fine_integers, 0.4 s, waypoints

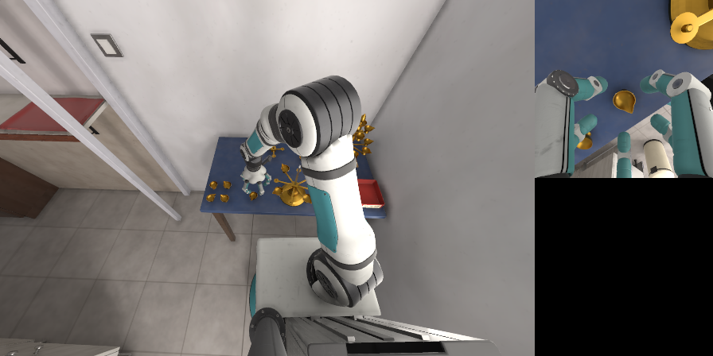R 463 236 100, 0 -1 -100, -99 15 0, 72, tips 0 -44 147, 42 -13 147, 26 35 146, -25 35 147, -42 -14 147. Base. Camera 12 187 845, 55 -1 -84, -1 -100 0
46286,23598,9980,20449,-23796,138,7159,0,-4409,14668,4164,-1338,14681,2577,3536,14637,-2544,3533,14679,-4171,-1378,14652,0,0,0

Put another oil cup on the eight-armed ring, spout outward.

44413,25108,6950,20801,-23473,-77,7129,0,-4365,14662,4135,-1338,14673,2545,3516,14628,-2551,3541,14673,-4142,-1405,14645,-5,-11,-3
